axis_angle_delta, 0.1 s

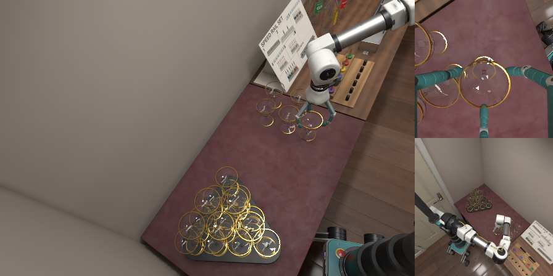R 298 -456 155, 0 0 -100, -18 98 0, 82, tips 0 -46 199, 41 24 199, -42 24 199. Base. Camera 388 194 1069, 29 -47 -83, -95 -23 -20

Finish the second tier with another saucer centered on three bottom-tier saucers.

position: 3.4 3.9 2.4; rotation: 0.18 0.94 0.30 0.1; gripper: 6.7; thumb: 0.0 1.5 -0.2; index: -2.0 -1.2 -0.3; middle: 2.2 -1.2 -0.4
base: 0.0 0.0 0.0
